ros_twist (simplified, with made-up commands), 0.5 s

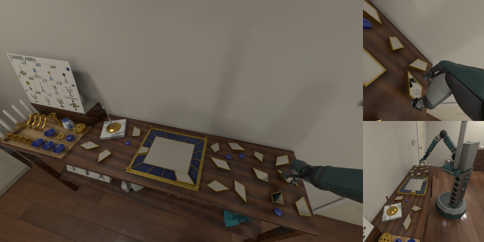R 581 209 839, 8 -12 -99, 85 53 0, 38, tips 15 10 125, 15 84 126, 6 43 74. Base. Head 57 46. Camera -17 241 1514, 38 59 -72, 84 -54 0

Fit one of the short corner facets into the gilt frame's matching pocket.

twist: {linear: {x: 0.003, y: -0.001, z: -0.040}, angular: {x: -0.01, y: -0.01, z: 0.01}}
gripper: {position: 0.032}
thumb: {thumb_x: 0.000, thumb_y: 0.011, thumb_z: 0.000}
index: {index_x: 0.000, index_y: -0.008, index_z: 0.000}
middle: {middle_x: 0.000, middle_y: 0.000, middle_z: 0.000}
cmd_vel: {linear: {x: 0.000, y: 0.000}, angular: {z: 0.000}}
head: {pan: 0.00, tilt: 0.00}
